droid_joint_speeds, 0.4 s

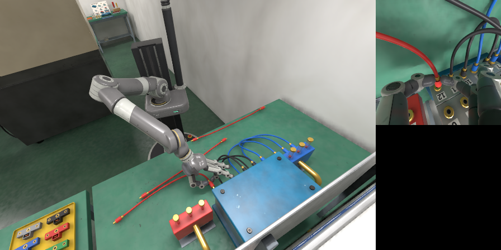R joints 42 58 70 104 -66 38 -56, 680 190 69, 31 45 -84, -14 89 42, 9, tips 0 -18 158, 30 103 174, 0 14 161, -30 97 176. Torso joints 681. Base. Camera 1047 119 811, -72 3 -70, 16 98 -12

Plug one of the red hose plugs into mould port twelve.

[-0.09, 0.05, -0.08, -0.08, -0.03, -0.03, 0.03, 1.00, 0.000, 0.000, 0.000, 0.000, 0.000, 0.000, 0.000, 0.000, 0.000, 0.000, 0.000, 0.000, 0.000, 0.000, 0.000, 0.000]
